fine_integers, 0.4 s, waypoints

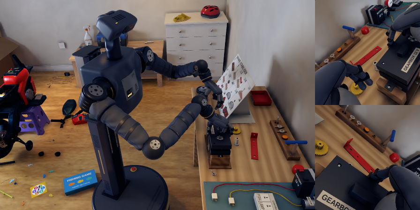R 551 81 124, 0 0 -100, 93 37 0, 88, tips 15 -3 124, 24 101 125, 6 100 125, -10 40 60, -21 40 55. L 469 239 173, -4 -29 -96, -99 14 0, 46, tips 15 -16 125, 24 -77 126, 6 -77 125, -10 -40 66, -22 -39 60. Base. Camera 744 -943 990, -38 74 -56, 90 42 -6
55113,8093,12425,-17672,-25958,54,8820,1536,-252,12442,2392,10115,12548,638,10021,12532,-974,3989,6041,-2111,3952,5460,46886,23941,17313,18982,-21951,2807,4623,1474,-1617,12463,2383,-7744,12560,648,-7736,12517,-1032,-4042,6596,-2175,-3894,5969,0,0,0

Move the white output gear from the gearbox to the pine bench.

55253,5669,17884,-17987,-25943,-412,7308,1834,5066,11662,2210,7347,12836,610,7436,12317,-974,4089,5741,-2111,4052,5260,47556,22681,17396,18983,-21952,2810,4660,1481,-1540,12412,2380,-7831,12528,641,-7693,12461,-1037,-4048,6596,-2154,-3896,5967,7,0,2
